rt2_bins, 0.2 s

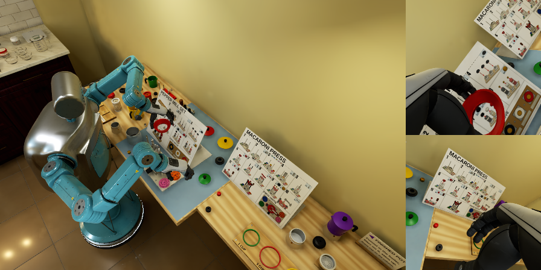R 599 -287 324, 0 0 -100, 99 17 0, 44, tips 15 17 124, 24 76 125, 6 76 125. L 489 60 275, 1 -1 -100, -94 -35 0, 84, tips 15 3 125, 24 -96 126, 6 -96 125. Base. Camera 695 -840 1199, 0 67 -75, 100 -1 0

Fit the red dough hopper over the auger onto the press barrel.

0 128 128 128 128 128 128 138 128 128 128 128 128 128 128 128 128 119 113 147 128 128 133 72 128 128 128 128 128 128 128 128 128 128 128 128
